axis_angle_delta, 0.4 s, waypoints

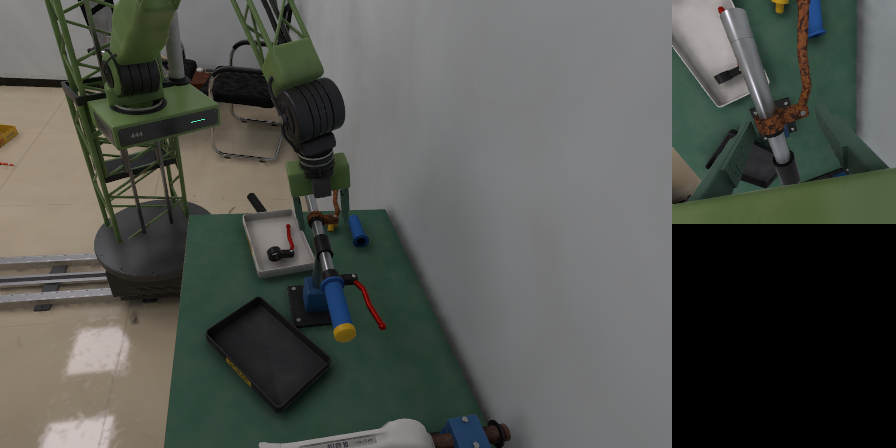R 941 17 175, 9 17 -98, 51 84 19, 79. Camera 1390 -451 694, -52 58 -63, 68 73 12

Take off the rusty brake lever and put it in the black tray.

position: 0.0 0.2 -0.8; rotation: -0.97 0.16 0.18 0.1
